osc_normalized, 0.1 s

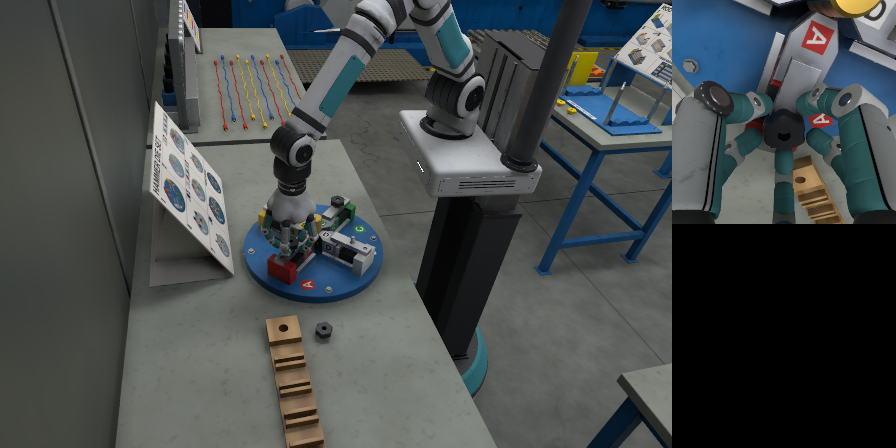R 501 268 108, -1 0 -100, -28 96 0, 42, tips 0 -29 146, 28 -9 146, 17 24 147, -17 24 146, -27 -9 146. Base. Camera 593 1102 835, -18 -76 -62, -98 16 8

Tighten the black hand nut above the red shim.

[-0.002, 0.001, -0.001, -0.001, 0.004, 0.313, 0.47, 0.000, 0.000, 0.000, 0.000, 0.000, 0.000, 0.000, 0.000, 0.000, 0.000, 0.000, 0.000, 0.000, 0.000, 0.000, 0.000, 0.000, 0.000]
